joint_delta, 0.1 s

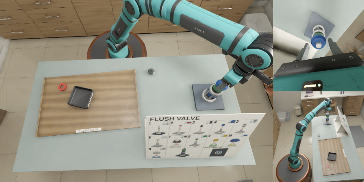R joints -7 23 58 0 98 1, 869 97 1068, 0 0 -100, -10 99 0, 64. Base. Camera 868 -363 1688, -31 20 -93, 60 80 -3

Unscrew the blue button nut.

R500499505500495500500 B500500500
